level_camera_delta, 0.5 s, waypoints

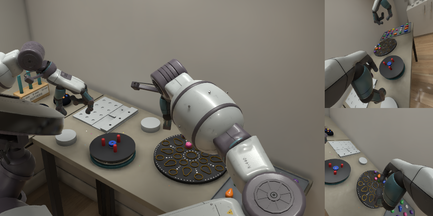R 42 728 1048, 0 100 -1, 26 1 97, 13, tips 24 35 133, 26 82 135, 9 54 93. L -297 801 1213, 6 100 0, -99 6 -9, 42, tips 22 -16 147, 21 -101 149, 8 -54 93. Camera 962, 1 54 84, 100 -2 0

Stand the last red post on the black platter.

done
